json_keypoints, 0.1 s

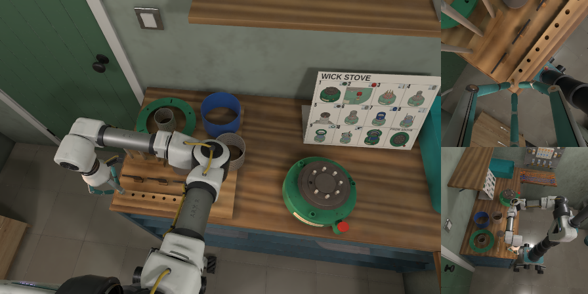R 358 117 959, 0 -1 -100, -99 -14 0, 22, tips 0 -17 199, 15 9 199, -15 8 199. Base. Camera 109 -331 1893, 44 10 -89, 14 -99 -4
{"arm": {"points": [358.1, 117.6, 1078.8, 378.4, 119.8, 958.7, 337.2, 114.0, 958.9], "thumb": [0.0, -17.2, 199.3], "index": [14.8, 8.6, 199.2], "middle": [-15.0, 8.5, 199.1]}, "base": [0.0, 0.0, 0.000]}

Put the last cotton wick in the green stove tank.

{"arm": {"points": [357.1, 119.9, 1077.5, 377.7, 122.8, 957.5, 336.4, 116.9, 957.6], "thumb": [0.0, -17.6, 199.1], "index": [15.0, 8.6, 199.2], "middle": [-15.1, 8.4, 199.0]}, "base": [0.0, -0.1, 0.000]}
